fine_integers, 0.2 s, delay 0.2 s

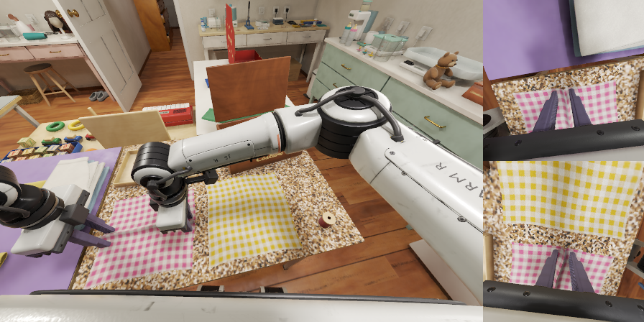R 305 159 14, -1 6 -100, -98 -19 0, 25. L 262 371 14, 1 -5 -100, 98 20 0, 25. Base. Head 1 50. Camera 146 1 479, 64 1 -77, 2 -100 0
30501,15861,1385,-23910,19761,706,2547,26211,37129,1371,19653,24023,-459,2534,0,0,0,189,8730

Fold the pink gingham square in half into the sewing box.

30624,15402,883,-23962,19805,619,827,26186,36816,1070,19616,23978,-561,782,3,7,2,164,8728
